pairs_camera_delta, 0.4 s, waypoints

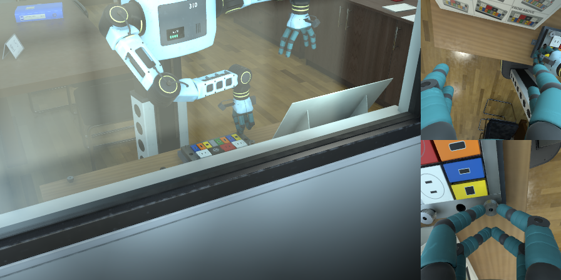R 128 -46 1854, 11 84 53, -30 -48 82, 14, tips 18 -15 130, 19 15 131, -19 6 127, -19 -5 127. L 321 -338 1798, 3 86 51, -81 31 -50, 112, tips 19 66 131, 19 -66 131, -19 -66 131, -19 66 131. Base. Camera 966, -3 -86 -51

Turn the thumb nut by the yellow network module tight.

R: position x=-1 y=-3 z=+1 rotation rx=-0.1 ry=-4.4 rz=-2.5 grip=+10 thumb thumb_x=+0 thumb_y=-6 thumb_z=+1 index index_x=+0 index_y=+6 index_z=+0 middle middle_x=+0 middle_y=+6 middle_z=+0 ring ring_x=+0 ring_y=-6 ring_z=+1 | L: position x=+0 y=+0 z=+0 rotation rx=-0.1 ry=+0.0 rz=+0.0 | base forward=+0 left=+0 turn_left=+0.0
